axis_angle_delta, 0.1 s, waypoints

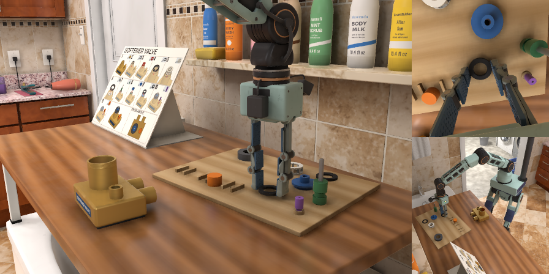R 620 -212 36, 1 0 -100, -22 -98 0, 42. Base. Camera -39 -463 302, 83 49 -25, 50 -86 -2

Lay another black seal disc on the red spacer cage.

position: -1.5 2.5 4.5; rotation: 0.32 0.48 0.82 0.6; gripper: 3.6
base: -0.1 0.0 0.0
